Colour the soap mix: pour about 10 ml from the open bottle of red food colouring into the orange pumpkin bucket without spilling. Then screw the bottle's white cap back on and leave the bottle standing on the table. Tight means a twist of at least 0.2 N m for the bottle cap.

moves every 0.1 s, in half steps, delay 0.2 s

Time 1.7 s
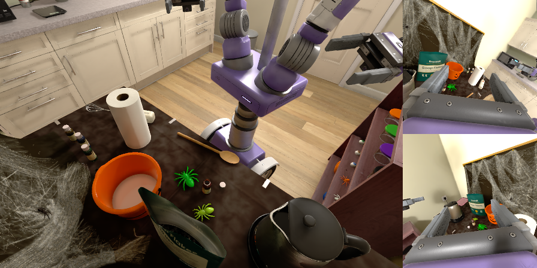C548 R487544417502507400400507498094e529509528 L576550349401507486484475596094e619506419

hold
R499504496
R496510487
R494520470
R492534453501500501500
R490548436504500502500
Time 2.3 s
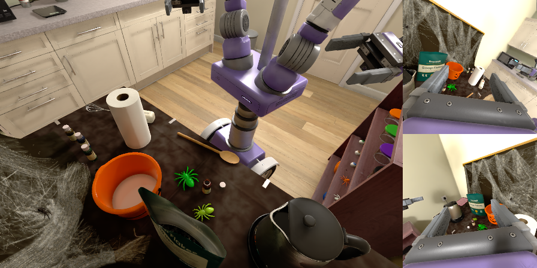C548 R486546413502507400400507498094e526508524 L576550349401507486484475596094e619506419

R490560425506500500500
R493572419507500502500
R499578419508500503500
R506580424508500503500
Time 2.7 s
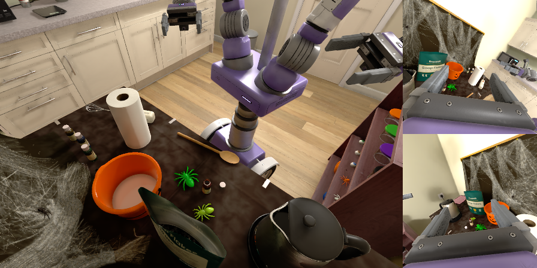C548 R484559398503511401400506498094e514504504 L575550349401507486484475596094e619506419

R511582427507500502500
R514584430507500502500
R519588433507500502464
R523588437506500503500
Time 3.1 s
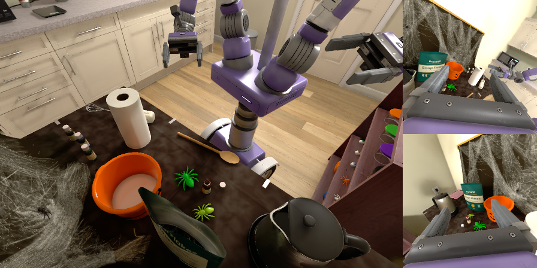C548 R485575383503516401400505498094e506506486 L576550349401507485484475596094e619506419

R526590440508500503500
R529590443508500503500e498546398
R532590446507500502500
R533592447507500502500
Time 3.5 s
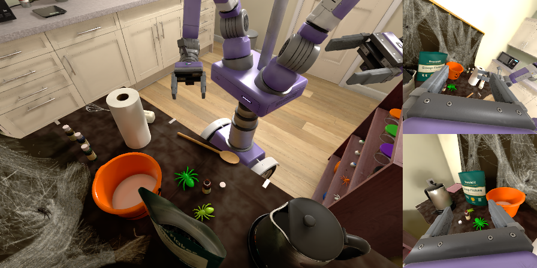C548 R491595369503522402400503498076e500514462 L575550349401507485484475596094e619506419

R533592447508500503500
R534592446508500503500
R533592447507500502500
R532590446506500500500
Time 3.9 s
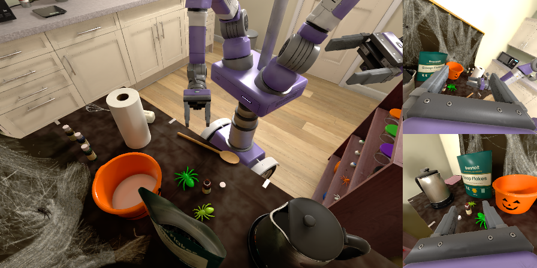C548 R498615357502527404400501498058e501527441 L575550349401507486484475596094e619506419

R523588443504500502500
R518578445
R512564451
R504546463e512550472
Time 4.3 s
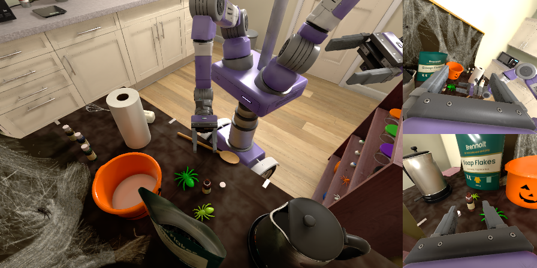C548 R504635344502531405400500497058e504544426 L576550349401507486484475596094e619506419

R499528476
R501514486
hold
hold
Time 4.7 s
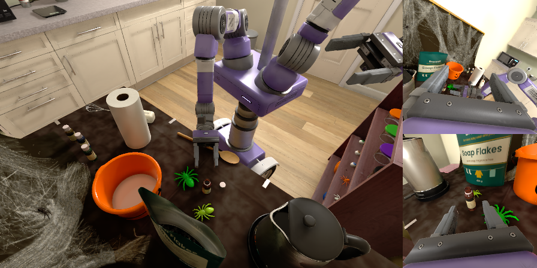C548 R505644337502531405400500498058e506556419 L576550349401507486484475596094e619505419

hold
hold
R499502493
R499508484
R501516472
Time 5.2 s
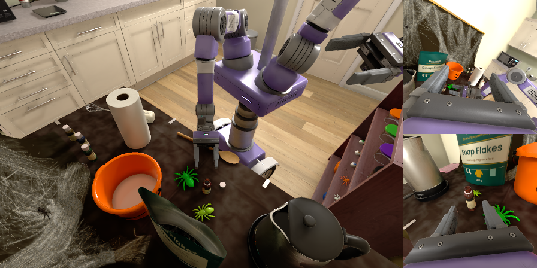C548 R505645336502531405400500498058e506557419 L576550349401507486484475596094e619505419

R503522462
R504520455
R503518453
R502514458
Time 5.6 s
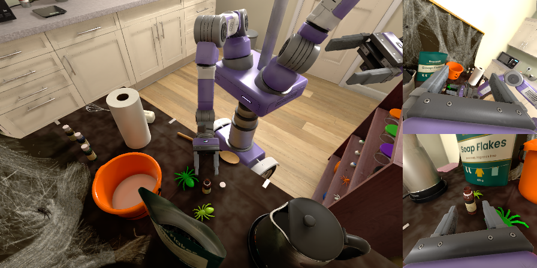C548 R506649328502531405400500498058e508563417 L575550349401507486484475596094e619505419

R500510465500500500461
R501506472
R501502480
hold
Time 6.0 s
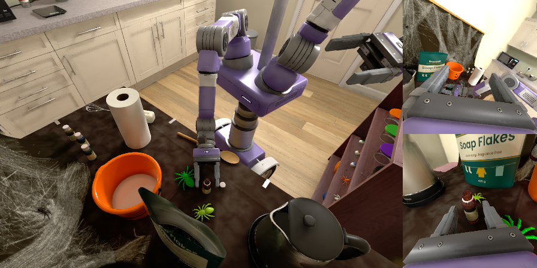C548 R506651320502531405400500498058e509569415 L576550349401507486484475596094e619505419

R501500499
R500500500
hold
hold
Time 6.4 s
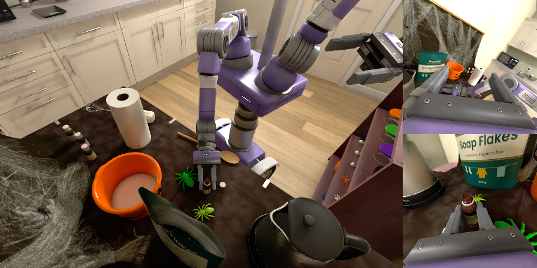C548 R506651319502531405400500498028e509570415 L576550349401507486484475596094e619505419

hold
hold
R500500500500500500490
hold
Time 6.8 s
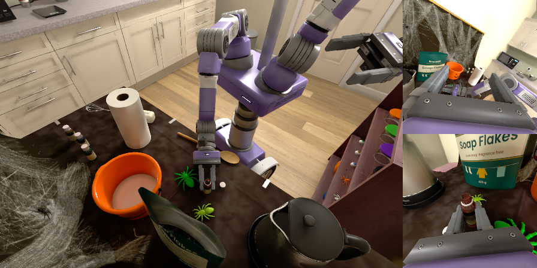C548 R506651319502531405400500498027e509570415 L576550349401507486484475596094e619505419

R500494500
R500484500
R496464498
R487444498
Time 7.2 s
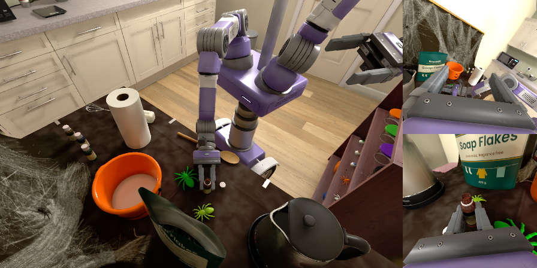C548 R506650319502531405400500498027e509570415 L575550349401507486484475596094e619505419

R470426498500504500500
R449418495500508500500
R434416493500510500500e489444524
R425418493500512500500e486450526
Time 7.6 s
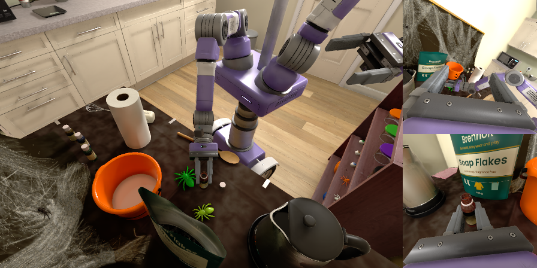C548 R501637318500531405400500500027e508560417 L576550349401507486484475596094e619505419

R422424493499512499500
R417428493500514494500
R418440494501516483500
R429456497498518469500
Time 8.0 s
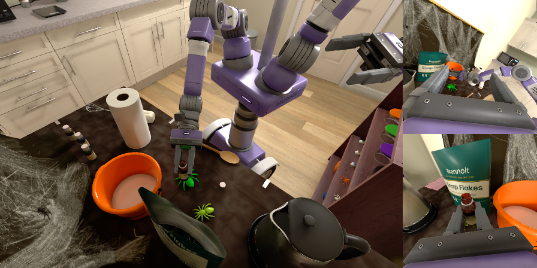C548 R485620317492531405400501509027e504550423 L576550349401507486484475596094e619506419

R438474501499520460500
R446484501502522455500
R453492500504522455500
R457500501506522456500
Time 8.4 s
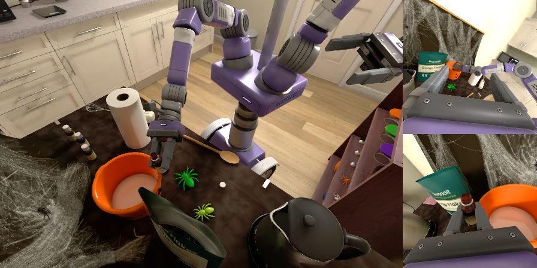C548 R468610316486534407408530525027e493548431 L575550349401507486484475596094e619506419

R459508503504520458500
R457512504506520462500
R460514504505516470500
R472512502502508485500
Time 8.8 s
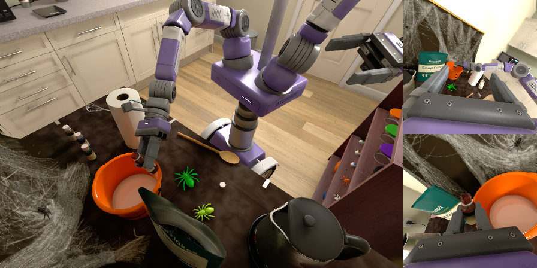C548 R458612317484543411427555540027e485554434 L575550349401507486484475596094e619506419

R482508501500502494500
hold
hold
R500500500
